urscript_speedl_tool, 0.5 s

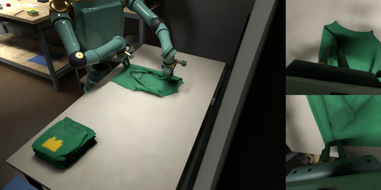R -104 731 1232, 19 92 35, -42 40 -82, 24. L 179 721 1067, 17 94 31, -43 35 -83, 26. Base. Camera 763, 1 63 77, 100 -1 0

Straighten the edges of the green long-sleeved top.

speedl(in_tool([0.003, -0.008, -0.056, -0.28, 0.00, 0.00]), a=5) # right
rq_move(192) # right
speedl(in_tool([-0.012, -0.017, -0.058, -0.27, 0.07, 0.00]), a=5) # left
rq_move(188) # left
set_base([0.000, 0.000, 0.000])
